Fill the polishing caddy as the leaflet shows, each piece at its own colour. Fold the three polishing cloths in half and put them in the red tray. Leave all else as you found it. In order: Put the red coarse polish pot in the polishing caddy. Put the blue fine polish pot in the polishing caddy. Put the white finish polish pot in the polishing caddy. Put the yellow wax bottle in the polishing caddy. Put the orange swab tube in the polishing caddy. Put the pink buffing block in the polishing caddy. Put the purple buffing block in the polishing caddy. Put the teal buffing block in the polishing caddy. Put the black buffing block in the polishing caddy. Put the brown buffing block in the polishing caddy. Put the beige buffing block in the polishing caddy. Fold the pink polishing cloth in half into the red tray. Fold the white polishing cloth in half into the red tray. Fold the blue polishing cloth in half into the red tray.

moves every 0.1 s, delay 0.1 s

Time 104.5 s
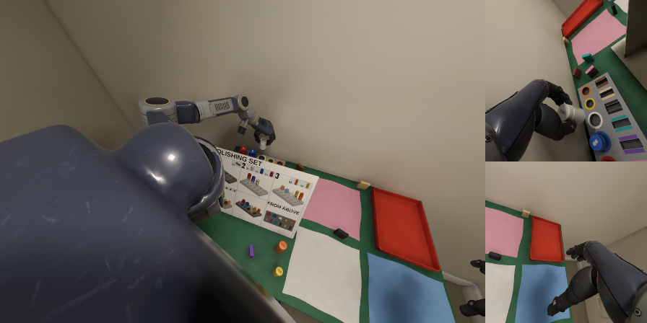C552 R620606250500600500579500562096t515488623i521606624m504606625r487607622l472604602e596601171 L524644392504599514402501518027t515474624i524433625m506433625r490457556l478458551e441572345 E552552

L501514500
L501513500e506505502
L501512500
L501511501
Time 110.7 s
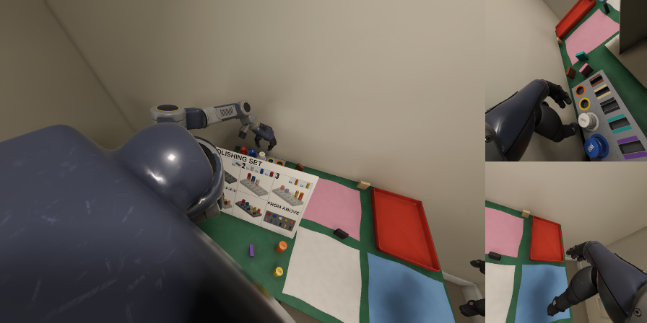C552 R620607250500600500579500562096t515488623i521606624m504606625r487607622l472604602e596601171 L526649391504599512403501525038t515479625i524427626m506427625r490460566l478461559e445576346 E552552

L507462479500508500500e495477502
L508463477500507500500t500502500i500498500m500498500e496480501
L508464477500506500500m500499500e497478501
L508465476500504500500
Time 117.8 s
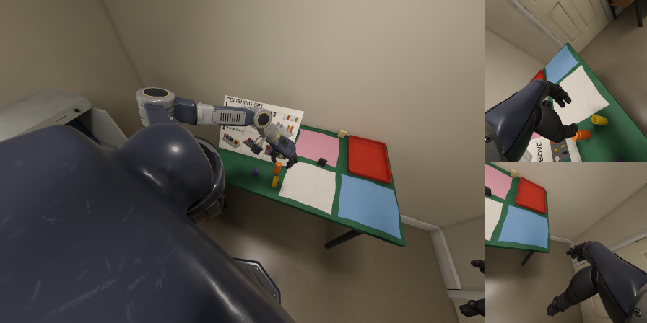C552 R620606250500600500579500562096t515488623i521606624m504606625r487607622l472604602e596601171 L539637354505599512407500538041t515481624i524425626m506425625r490460566l478461559e441566346 E552552

L499527499501500500500e505513500
L499524499e503513499
L499522499e504514499
L498519500e502513498
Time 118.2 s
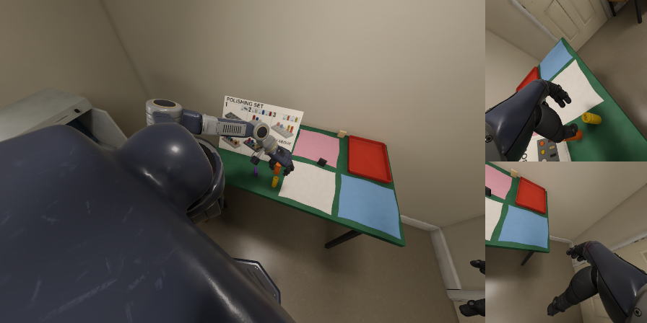C552 R620607250500600500579500562096t515488623i521606624m504606625r487607622l472604602e596602171 L539650354505599513407500538041t515481624i524425626m506425625r490460566l478461559e442573346 E552552

L499516500e502511498
L499509499e502506499
hold
hold
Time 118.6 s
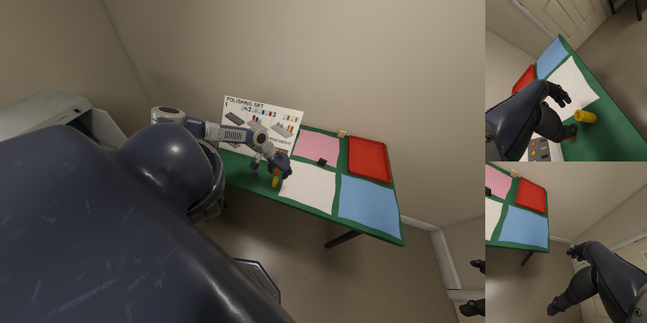C552 R620607250500600500579500562096t515488623i521606624m504606625r487607622l472604602e596602171 L539657355505599513407500538041t515481624i524425626m506425625r490460566l478461559e443578345 E552552

hold
hold
L500504500
L500509499
L499514499
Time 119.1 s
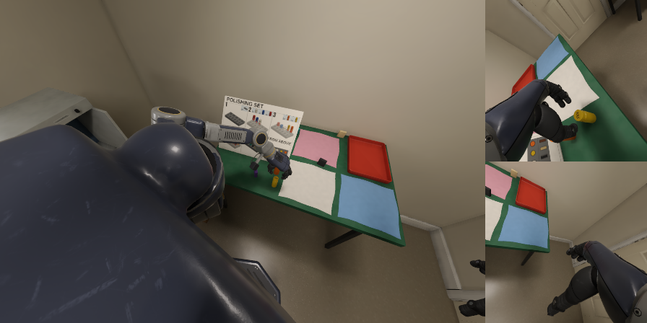C552 R620607250500600500579500562096t515488623i521606624m504606625r487607622l472604602e596602171 L539658355505599513407500538041t515481624i524425626m506425625r490460566l478461559e443578345 E552552

L499516499
L499517499
L499517499e504510498
L500514499e504508499
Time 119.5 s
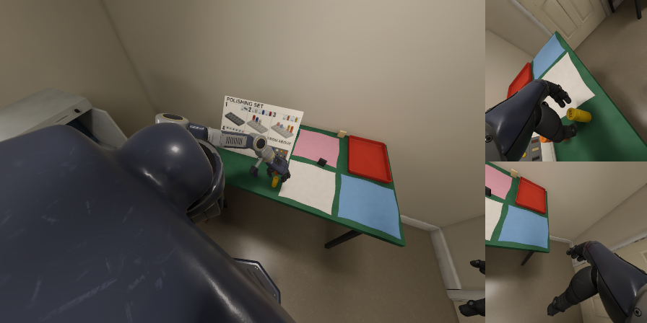C552 R620607250500600500579500562096t515488623i521606624m504606625r487607622l472604602e596602171 L539665354505599513407500538041t515481624i524425626m506425625r490460566l478461559e444583344 E552552

L500511499e503507499
hold
L499501499
hold
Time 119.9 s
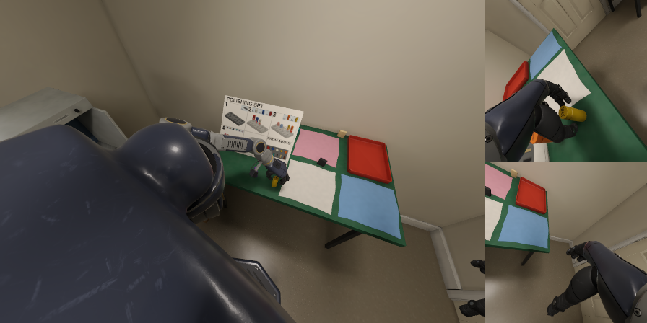C552 R620606250500600500579500562096t515488623i521606624m504606625r487607622l472604602e596601171 L539670354505599513407500538041t515481624i524425626m506425625r490460566l478461559e446586343 E552552

hold
Lt500495500i500506500m500505500
hold
Lt500495500i500506500m500505500
Lt500495500i500506500m500505500
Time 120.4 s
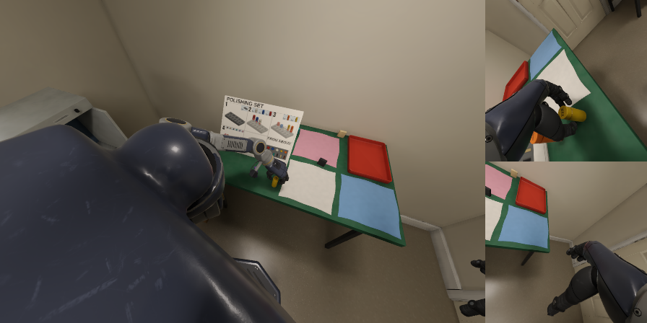C552 R620606250500600500579500562096t515488623i521606624m504606625r487607622l472604602e596601171 L539670354505599513407500538031t515477625i524431626m506430625r490460566l478461559e446586343 E552552

Lt500496500i500506500m500505500
Lt500495500i500507500m500505500
Lt500495500i500507500m500505500
Lt500499500i499502500m500505500
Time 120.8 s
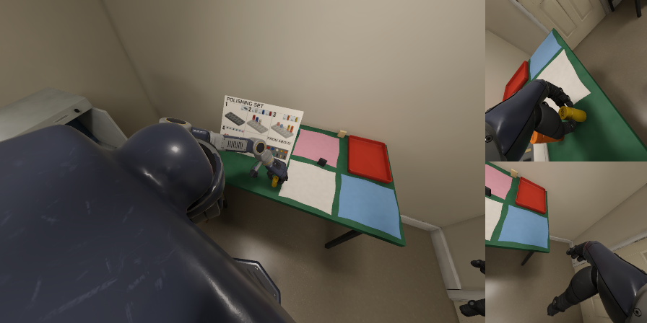C552 R620606250500600500579500562096t515488623i521606624m504606625r487607622l472604602e596601171 L539670354505599513407500538022t515473625i525437626m506436625r490460566l478461559e446586343 E552552

Li499501499m500505500
Lt501494498i499506498m500502499
Lt501487497i499508498m500503498r500500498l501499498
Lt501485496i499509498m500503498r500500497
